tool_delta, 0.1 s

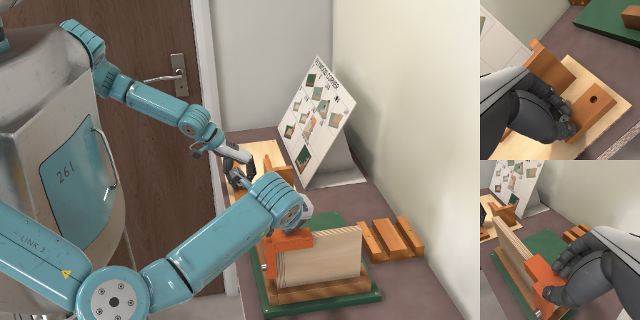R 25 626 819, -36 85 39, 81 8 58, 24, tips 15 27 124, 21 66 125, 4 67 125. L -59 783 1233, 0 100 0, -100 0 -4, 10, tips 15 -33 125, 21 -58 126, 4 -58 126. Base. Camera 816, -4 50 87, 100 8 0

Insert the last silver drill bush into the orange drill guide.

R499500501500500500501t500500500i500501500m499502501 L500500494500500500490t501495499i500503500m500502499 B500500500
